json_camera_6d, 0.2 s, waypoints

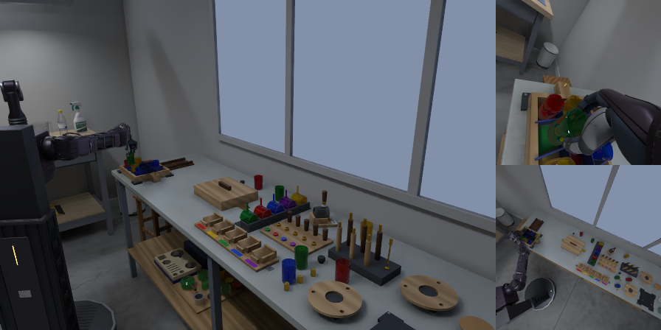R -718 -66 2188, 2 95 30, 13 -30 95, 41, tips 12 12 104, 20 66 105, 5 65 105, -9 36 47, -18 35 43. Base. Camera 732, -2 -95 -31
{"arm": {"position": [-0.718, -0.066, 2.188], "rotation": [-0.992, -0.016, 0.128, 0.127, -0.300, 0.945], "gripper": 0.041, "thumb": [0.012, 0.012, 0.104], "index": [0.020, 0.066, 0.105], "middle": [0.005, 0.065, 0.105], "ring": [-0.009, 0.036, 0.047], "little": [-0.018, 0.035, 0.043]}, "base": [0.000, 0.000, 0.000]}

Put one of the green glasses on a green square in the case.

{"arm": {"position": [-0.716, -0.013, 2.205], "rotation": [-0.992, -0.015, 0.129, 0.127, -0.304, 0.944], "gripper": 0.026, "thumb": [0.014, 0.027, 0.102], "index": [0.019, 0.058, 0.104], "middle": [0.005, 0.059, 0.103], "ring": [-0.008, 0.034, 0.048], "little": [-0.018, 0.034, 0.044]}, "base": [0.000, 0.000, 0.000]}
